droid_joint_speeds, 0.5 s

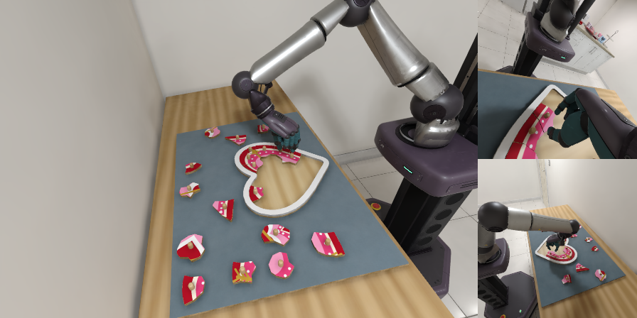R joints 43 47 45 82 -9 95 -140, 461 -78 68, -2 1 -100, -79 61 2, 15, tips 15 26 125, 15 68 126, 7 44 72, -10 41 63, -21 39 57. Torso joints 565. Base. Camera 673 514 561, -7 -76 -64, -98 18 -11

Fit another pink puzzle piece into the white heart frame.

[-0.09, 0.22, -0.20, -0.55, 0.40, -0.32, 0.87, 0.85, 0.000, 0.000, 0.000, 0.000, 0.000, 0.000, -0.002, 0.000, 0.003, 0.000, -0.003, 0.004, -0.001, 0.001, 0.002, 0.000, 0.000, 0.000, 0.000]
